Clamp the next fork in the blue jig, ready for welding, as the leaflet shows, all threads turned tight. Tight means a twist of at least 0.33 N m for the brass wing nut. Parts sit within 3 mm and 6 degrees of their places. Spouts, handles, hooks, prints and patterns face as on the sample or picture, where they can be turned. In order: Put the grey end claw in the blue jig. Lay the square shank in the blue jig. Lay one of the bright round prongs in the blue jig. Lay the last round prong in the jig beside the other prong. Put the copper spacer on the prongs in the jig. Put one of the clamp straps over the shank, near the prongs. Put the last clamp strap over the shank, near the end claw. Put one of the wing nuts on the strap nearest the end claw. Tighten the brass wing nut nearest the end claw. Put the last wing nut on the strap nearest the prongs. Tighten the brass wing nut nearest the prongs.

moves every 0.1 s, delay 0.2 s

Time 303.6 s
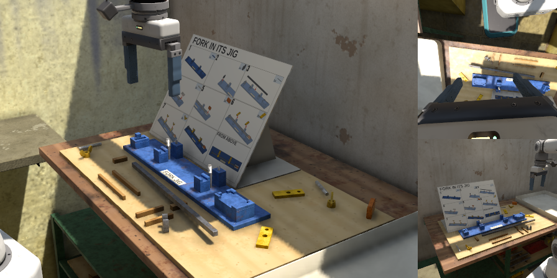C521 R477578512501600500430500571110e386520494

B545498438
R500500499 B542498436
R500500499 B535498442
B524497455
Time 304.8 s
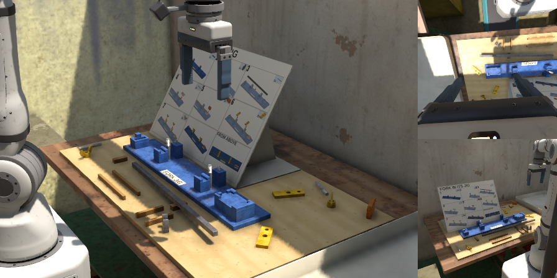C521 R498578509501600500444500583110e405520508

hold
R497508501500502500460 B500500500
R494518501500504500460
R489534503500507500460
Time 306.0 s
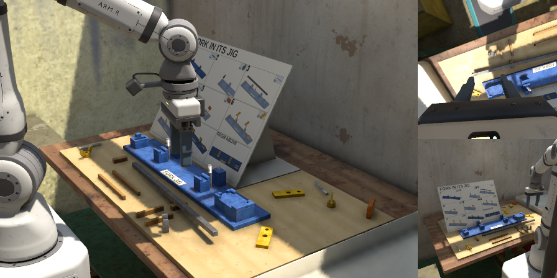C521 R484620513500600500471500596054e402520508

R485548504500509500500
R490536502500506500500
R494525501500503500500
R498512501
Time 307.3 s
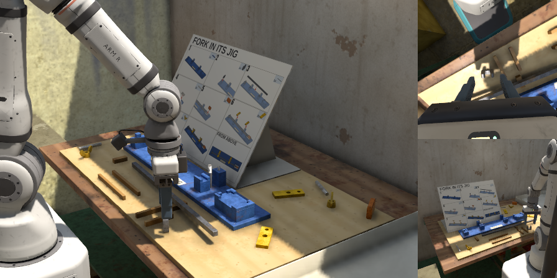C521 R478645514500600500484500599054e414520509

R500513500
R499507500
hold
hold
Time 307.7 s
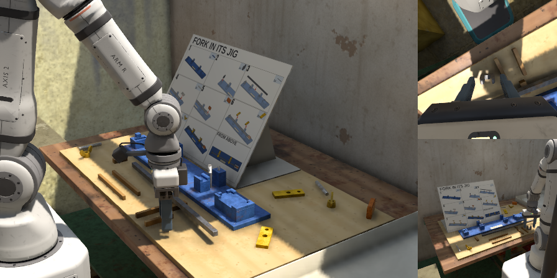C521 R478651514500600500484500599054e419521509

R501500500500500500460
R501500500500500500460
R500500500500500500460
hold
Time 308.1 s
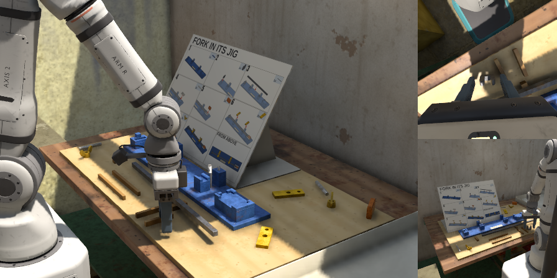C521 R478652514500600500484500599054e420521509

R500499500500500500460
R500499500500500500464
R500500500
hold
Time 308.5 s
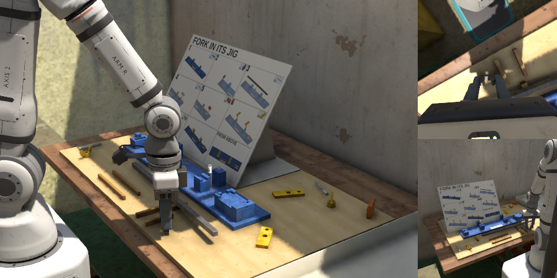C521 R478652514500600500484500599031e419521509

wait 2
R500492500
R500483502500501500500
R498473511500504500500
R495469523500507500500
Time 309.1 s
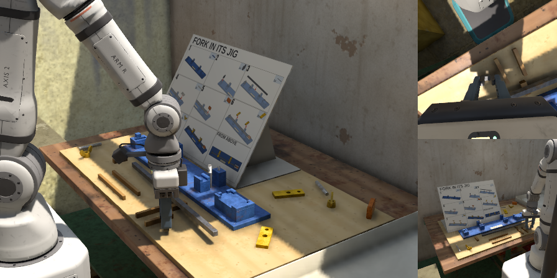C521 R478649515500600500485500599031e416521509

R492476538500511500500
R489488549500515500500
R487497555501517500500
R487498556501517500500
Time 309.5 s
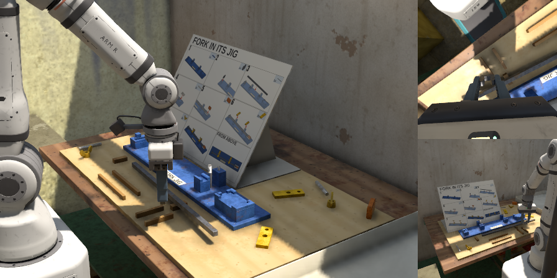C521 R474639528500600499499501600031e408520509

R487498556501517500500
R488498556501517500500
R488498557501517500500
R487497556501517500500
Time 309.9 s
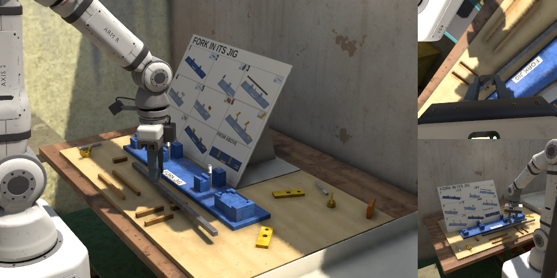C521 R469639551501600499523501597031e410520512

R487498556501517501500
R487498556501518501500
R488498557501518500500
R488498557500517500500
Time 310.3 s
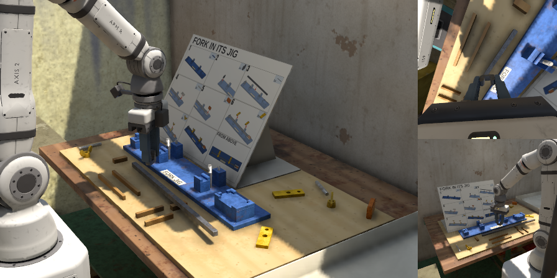C521 R464637573500600500545500589031e415521520

R488498557500517500500
R488498557501517500500
R487498556501517500500
R487498555501517500500
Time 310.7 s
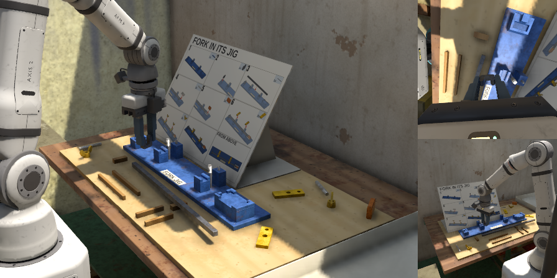C521 R458636596500600499565500576031e419524532

R489500552500516500500
R490502545501514500500
R493506531501510500500
R496508518501506500500
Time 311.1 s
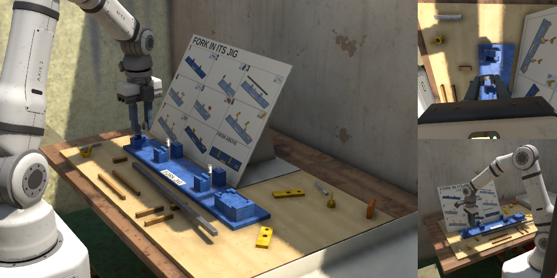C521 R453636616500600499580500560031e421529545

R499506508
hold
hold
hold
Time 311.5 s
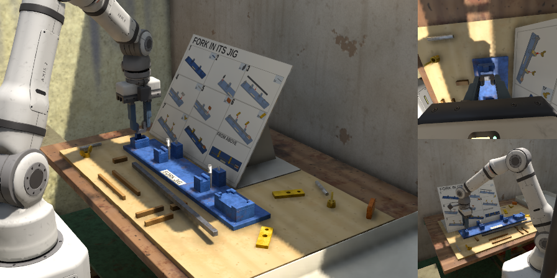C521 R452638622500600500583500555031e421531549

hold
R499503500
R498507500
R498511500
R499512500
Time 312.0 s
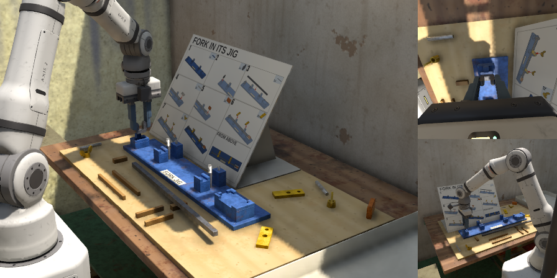C521 R452639621500600500583500555031e422531550

R500511500
R500510500
R500506500
hold
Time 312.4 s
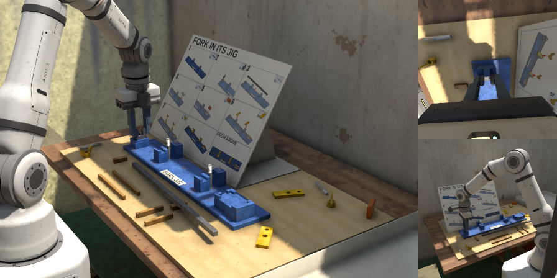C521 R452644622500600500583500555031e422532552

R500501499
hold
hold
R500501499500500500513
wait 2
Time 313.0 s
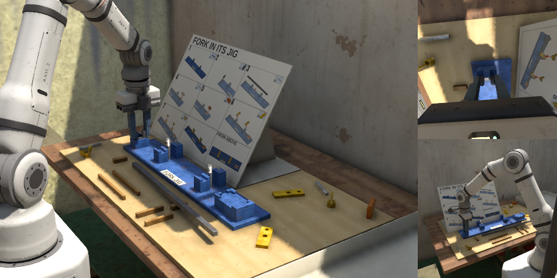C521 R452644622500600500583500555031e422532552

R500500500
R500495500
R500488500
R502479494
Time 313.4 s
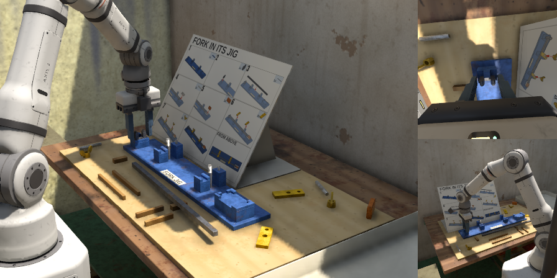C521 R452645621500600500583500555044e422532552

R506472483499501500500
R511474467499501500490
R515487454499501500500
R517498447499502499500
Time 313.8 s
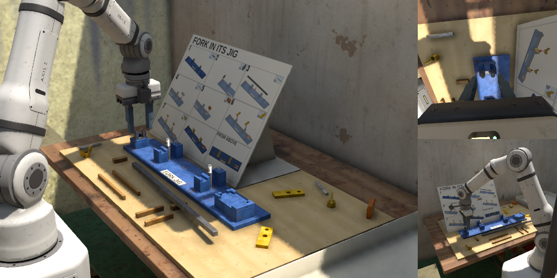C521 R453636617500600500584500555044e420528544

R518503445
R518502445499501499500
R518502444499501500500
R518502445498502500500
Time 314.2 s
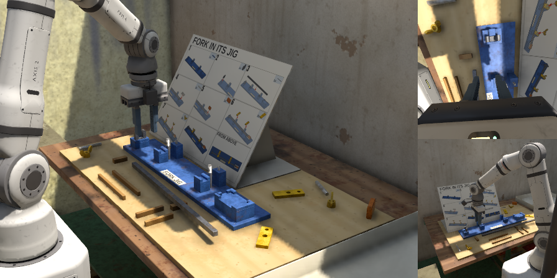C521 R460635596501600499585500553034e419524530

R519503445498502499500
R519503445
R518503444499502499500
R518503446
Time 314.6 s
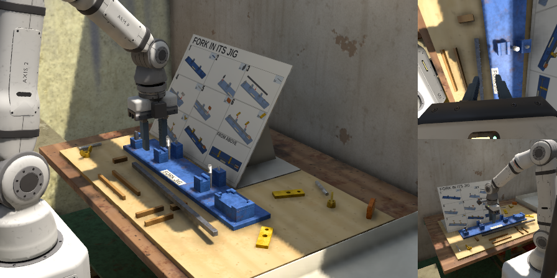C521 R468636574501600498586500551034e416521520

R517504449498502499500
R514506459
R509509473
R505509487
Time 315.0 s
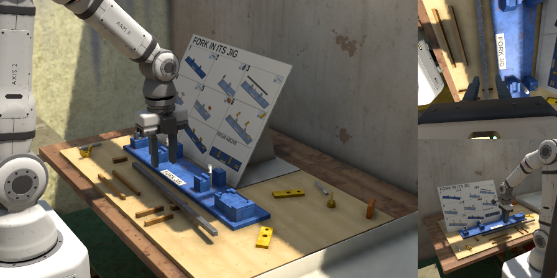C521 R475637552502600497587500549034e414521514

R502505495
R501501499
hold
hold
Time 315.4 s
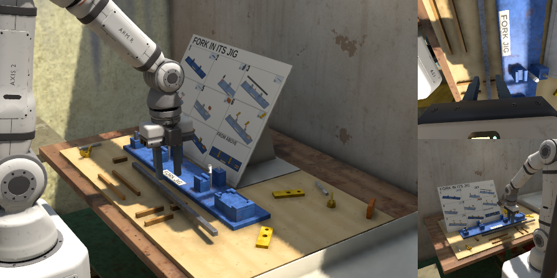C521 R477640547502600496587500549034e415521514

R500507500
R500514500
R500520500
R500522500
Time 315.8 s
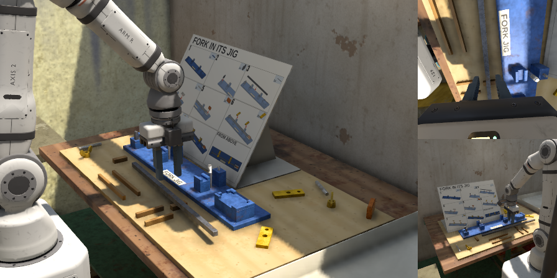C521 R477642547502600496587500549034e417521516

R499520500
R500517500
R500510500
hold
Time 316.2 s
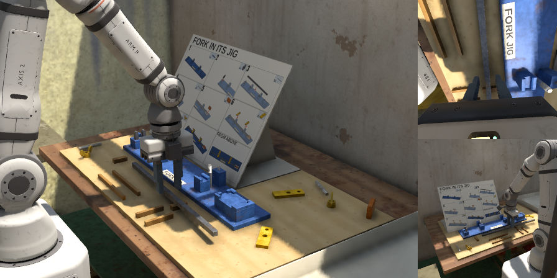C521 R477650547502600496587500549034e423522519

hold
R500499500500500500466
hold
hold
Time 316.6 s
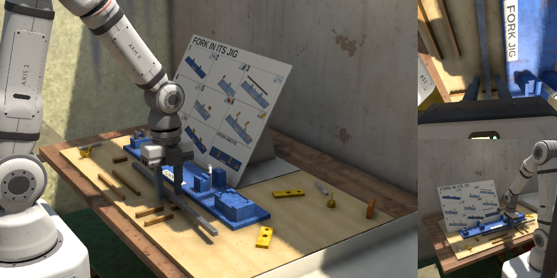C521 R477652547502600496587500549034e424523520

hold
hold
hold
hold
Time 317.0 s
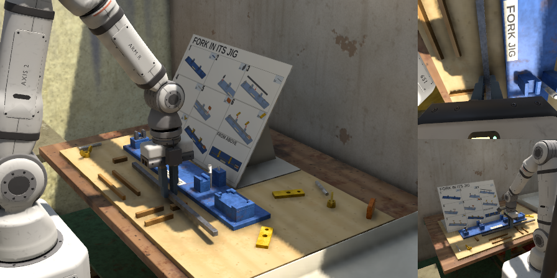C521 R477652547502600496587500549011e424523520

hold
R500492500
R500483502
R502470510
R504462522501499501500
R508466538501497502500
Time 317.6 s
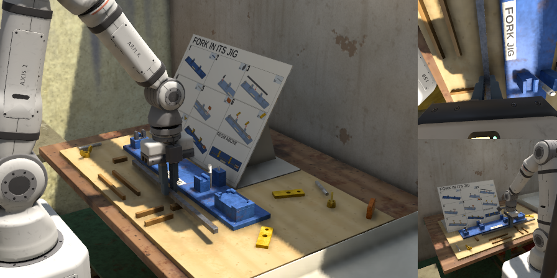C521 R477648548502600496587500549011e420522518

R509477548502495502500
R510486551501495502500
R509489547502496502500
R506496534
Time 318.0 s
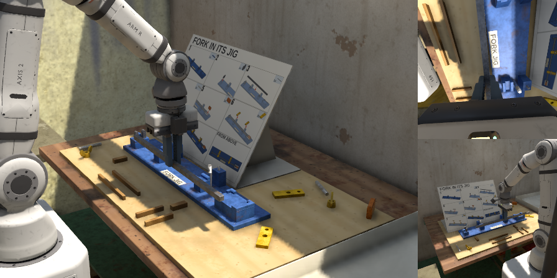C521 R480636563500600497585501553011e421522522

R503503520
R501504508500499500500
hold
R500499500
